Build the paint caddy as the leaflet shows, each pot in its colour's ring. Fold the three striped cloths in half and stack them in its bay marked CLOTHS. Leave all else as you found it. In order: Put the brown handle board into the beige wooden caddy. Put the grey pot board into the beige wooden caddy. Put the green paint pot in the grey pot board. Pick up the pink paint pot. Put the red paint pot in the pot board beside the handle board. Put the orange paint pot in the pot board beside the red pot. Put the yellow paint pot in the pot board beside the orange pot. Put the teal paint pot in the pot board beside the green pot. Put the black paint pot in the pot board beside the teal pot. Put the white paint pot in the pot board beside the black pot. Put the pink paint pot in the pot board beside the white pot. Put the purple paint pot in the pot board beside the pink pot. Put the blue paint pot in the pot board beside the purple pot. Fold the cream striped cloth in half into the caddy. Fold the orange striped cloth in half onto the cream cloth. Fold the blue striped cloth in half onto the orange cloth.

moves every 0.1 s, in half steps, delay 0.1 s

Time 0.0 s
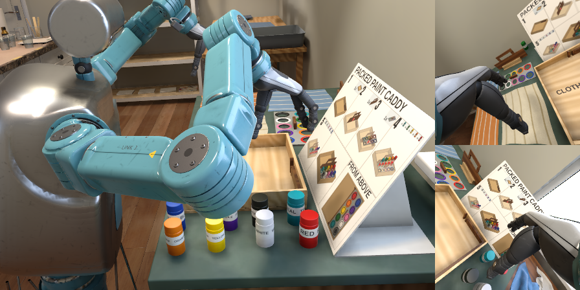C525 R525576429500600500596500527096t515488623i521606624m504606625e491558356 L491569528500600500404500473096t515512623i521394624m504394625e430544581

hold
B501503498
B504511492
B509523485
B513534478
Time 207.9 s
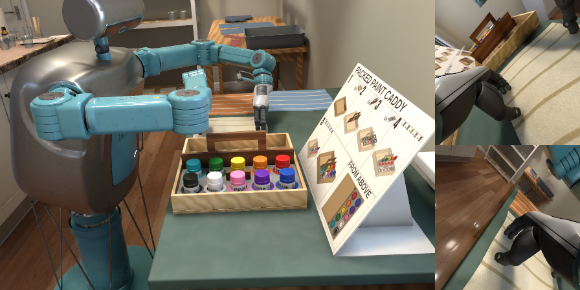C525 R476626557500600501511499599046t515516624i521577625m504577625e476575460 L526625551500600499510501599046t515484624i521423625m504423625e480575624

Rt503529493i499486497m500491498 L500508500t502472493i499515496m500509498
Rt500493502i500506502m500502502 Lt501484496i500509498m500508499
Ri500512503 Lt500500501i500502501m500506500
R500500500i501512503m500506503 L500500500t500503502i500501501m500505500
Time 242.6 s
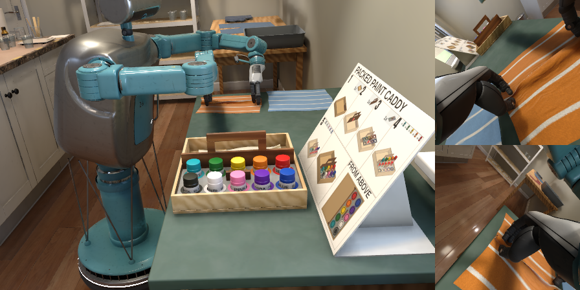C525 R480626625500600500505500600009t516537620i520556621m504564623e479575530 L529626622500600499506501600014t517459619i520441622m504417624e482576695

R500504500t501510497i500491498m500492499 Lt501493498i500509497m500511499
R500506500t501512495i500490497m500493499 L501508504t500491497i500511497m500509499
R500508500t501514494i499488496m500493499 L501510504t500490496i500512496m500507499
Rt501515494i499488496 Li499513496m500506500
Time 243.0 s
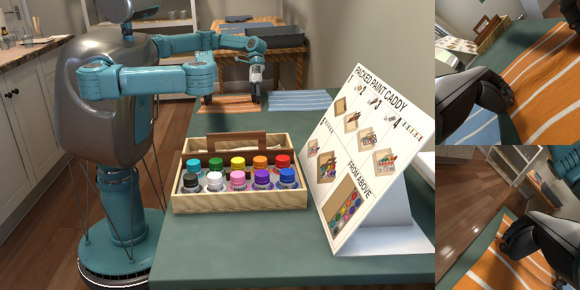C525 R480626626500600500505500600000t517538621i521553622m504555622e479575530 L529626622500600499505501600006t517456619i521442623m504428623e482576695

Rt502516494i499487496m501494499 Lt501488496i499514496m500505500
Rt502517494i500486496m501494499 Lt501487495i499515495
Rt502518493i499486495m501493498 Li499516494m500504499
R500508498498500500500t502520492i499486494m500493498 Lt501485494i499517494m500504500
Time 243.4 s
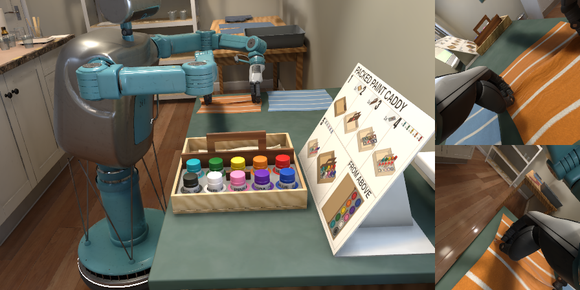C525 R480626626500600501505499600000t516538621i520551623m504552623e479575530 L529626623500600499505501600003t517456620i521442624m504434623e482576695

Rt502522492i498485494m500493498
Lt501484493i500518493m500502500
Rt503522491m501493497 Lt501483493i500519493m500502500
Rt502524490i498483493m501492497 Lt501482492m500502499
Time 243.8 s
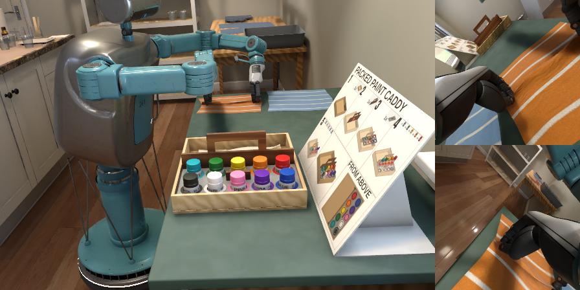C525 R480626626500600500505500600000t516537623i521549624m504549624e479574530 L529626623500600499505501600001t517456621i521442625m504438623e482576695

hold
Lt501481492i495519493m500503499
Rt502526489i498483492m500492496 Lt501481491
Li495519492
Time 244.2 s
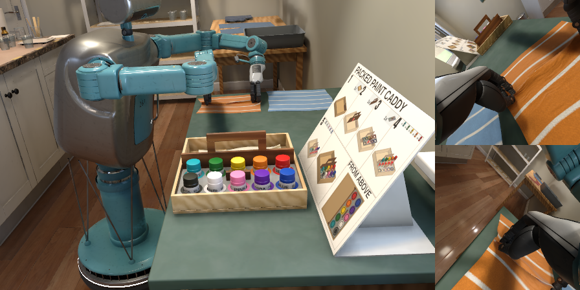C525 R480625626500600501505499600000t516536623i520548625m505548624e479574530 L529626622500600499505501600000t518456621i525444625m504438623e482576695

Lt503479491i498520491m501504499
Rt502527489m499492496
Li501521491
Rm499491496 Lt502479490i492518492m500505498
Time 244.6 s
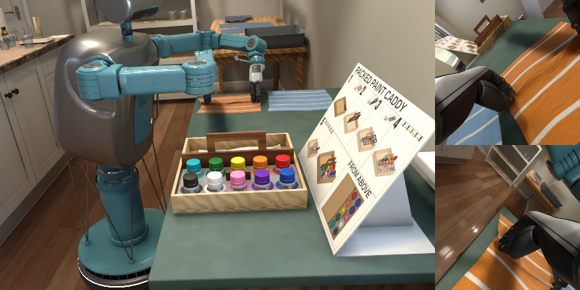C525 R480625626500600501505499600000t516536624i521547625m506548624e479574530 L529625622500600499505501600000t516456622i528445625m505438624e482576695

Rt502528488i497483491 L499514504502500500500
Li498520491
Rm499491495 L508514501
Lm500506498
